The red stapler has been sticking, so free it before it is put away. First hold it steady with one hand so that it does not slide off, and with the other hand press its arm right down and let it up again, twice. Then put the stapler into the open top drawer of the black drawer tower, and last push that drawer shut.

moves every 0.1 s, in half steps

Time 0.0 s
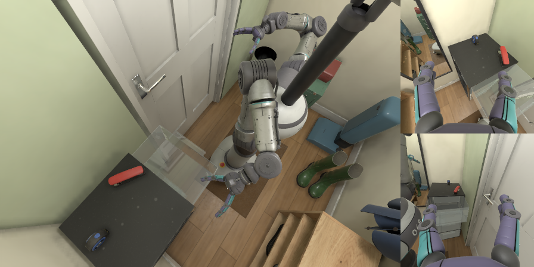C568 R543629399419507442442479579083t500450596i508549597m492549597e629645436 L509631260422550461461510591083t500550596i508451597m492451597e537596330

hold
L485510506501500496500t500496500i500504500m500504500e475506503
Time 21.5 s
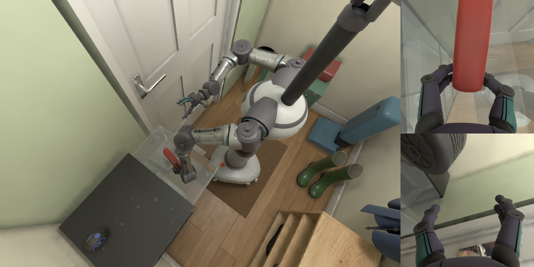C568 R483669347427495432489402519076t500456596i508543597m492543597e550659417 L472756307462581544575500566027t500521595i508481596m492483596e488674318

Lt500512501i500488501m500482501
L500494500t500508501i500491501m500487501
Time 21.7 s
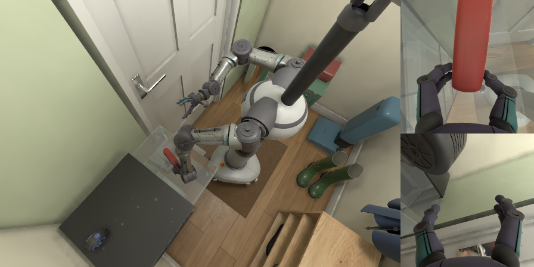C568 R483669347427495432489402519076t500456596i508543597m492543597e550659417 L472755307462581544575500566042t500527596i508475596m492474597e488674318

L500478500m500495500
L500458500t500501500m500501500
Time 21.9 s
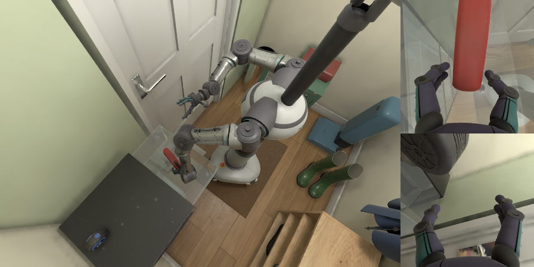C568 R483669347427495432489402519076t500456596i508543597m492543597e550659417 L472754307462581544575500566051t500531596i508470597m492468597e488672318

L500432503
L499412504e487422523
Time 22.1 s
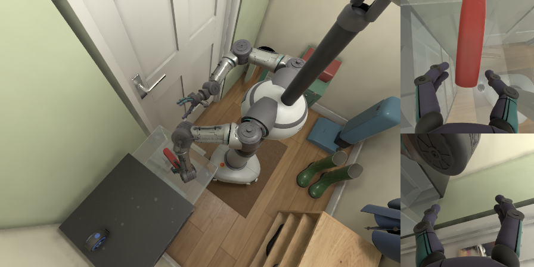C568 R483669347427495432489402519076t500456596i508543597m492543597e550659417 L472747307462581544575500566050t500531596i508470597m492469597e486666320

L499402512e494416531
Re502500501 L498398516e503410532
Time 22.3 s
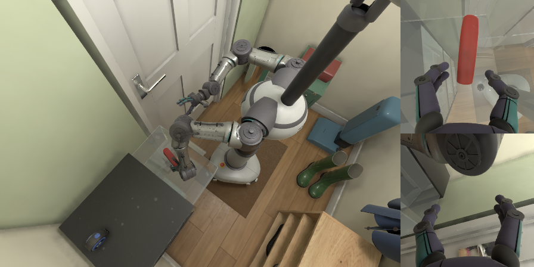C568 R483669347427495432489402519076t500456596i508543597m492543597e550660417 L472736308462581544575500566050t500531596i508470597m492469597e485657323

L498398519e510408533
L497398520e520408533
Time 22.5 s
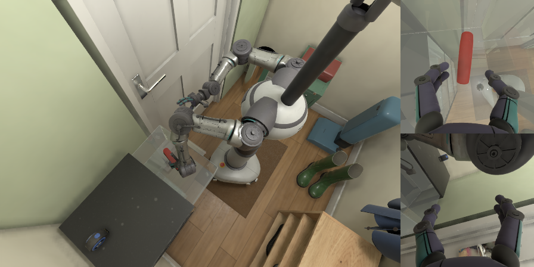C568 R483669347427495432489402519076t500456596i508543597m492543597e550660417 L472725310462581544575500566050t500531596i508470597m492469597e486647326

L496398522e529410535
L496400522
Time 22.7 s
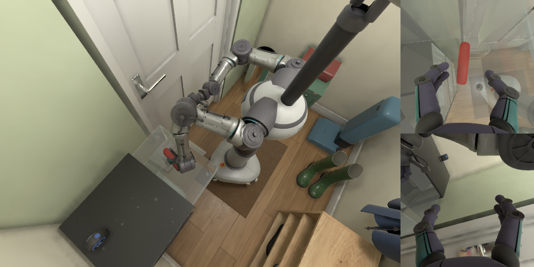C568 R483669347427495432489402519076t500456596i508543597m492543597e550660417 L471715313462581544575500566050t500531596i508470597m492470597e489637330

L497406520
L498416516
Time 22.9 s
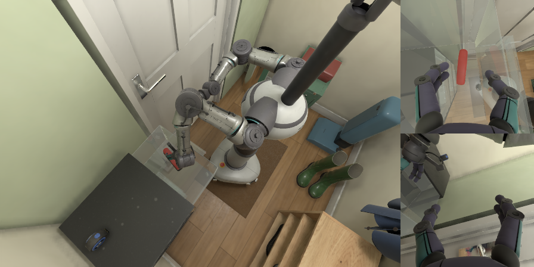C568 R483669347427495432489402519076t500456596i508543597m492543597e550660417 L471704315462581544576500566050t500531596i508470597m492470597e494628333

L498428513
L499442512
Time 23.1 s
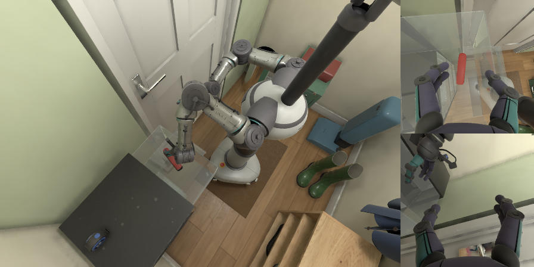C568 R483669347427495432489402519076t500456596i508543597m492543597e550660417 L471696316462581544576500565050t500531596i508470597m492470597e498622335

L500466507e524482515
Le508498509
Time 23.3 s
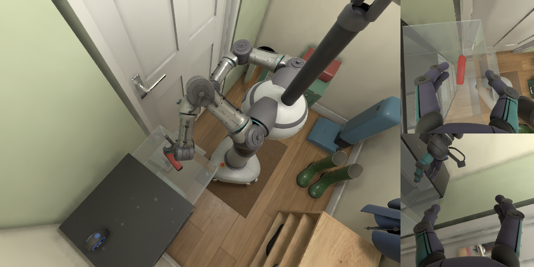C568 R483669347427495432489402519076t500456596i508543597m492543597e550660417 L471692317462581544576500565050t500531596i508470597m492470597e501619336

hold
hold
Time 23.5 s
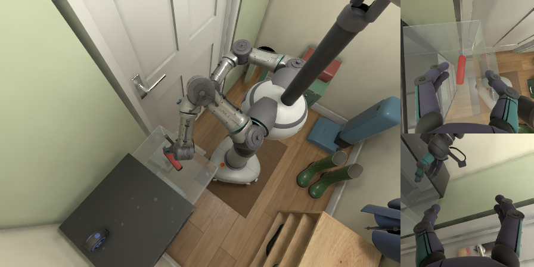C568 R483669347427495432489402519076t500456596i508543597m492543597e550660417 L471692317462582544576500565050t500531596i508470597m492470597e502619337

L499506514507492500500t500498500i500501500m500502500
L500512530516484502500t500495500i500505500m500505500
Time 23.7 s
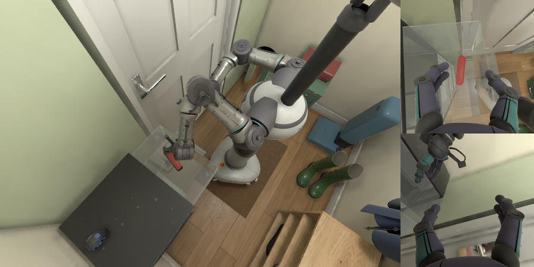C568 R483669347427495432489402519076t500456596i508543597m492543597e550660417 L470692317462581544575499566050t500531596i508470597m492470597e502620337

L503514540522480504500
L505516544525476504500t500496500m500505500
